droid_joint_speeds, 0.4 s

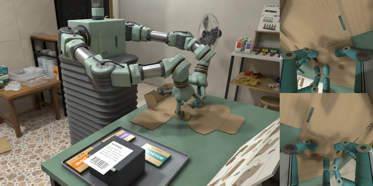R joints 75 20 -71 71 117 -94 -15, 599 -35 24, 1 42 -91, 1 91 42, 45, tips 0 -31 133, 26 15 133, -27 15 133. L joints 84 21 -90 70 126 -80 -23, 597 30 24, -1 -42 -91, 1 91 -42, 46, tips 0 32 133, 26 -15 133, -26 -15 132. Torso joints 294. Base. Camera 958 -859 454, -56 74 -38, 80 60 1

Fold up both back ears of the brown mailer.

[0.08, 0.04, -0.02, 0.03, 0.08, -0.09, 0.06, 0.68, 0.000, 0.000, 0.000, 0.000, 0.000, 0.000, 0.000, 0.000, 0.000, 0.08, 0.04, -0.02, 0.05, 0.05, -0.08, 0.05, 0.68, 0.000, -0.003, -0.001, 0.000, 0.000, 0.000, 0.000, 0.000, 0.000, 0.000, 0.000, 0.000, 0.000]
